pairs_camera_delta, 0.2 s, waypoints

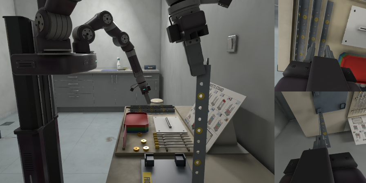R 143 -51 435, 27 94 20, -2 -20 98, 2. L 86 74 1371, 35 92 19, 0 21 -98, 34. Base. Camera 444, -1 -98 -20

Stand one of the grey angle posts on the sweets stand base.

R: position x=+1 y=+13 z=+2 rotation rx=+0.0 ry=+1.0 rz=+0.3 grip=-2 | L: position x=+0 y=+0 z=+1 rotation rx=-0.1 ry=+0.0 rz=+0.0 | base forward=+0 left=+0 turn_left=+0.0
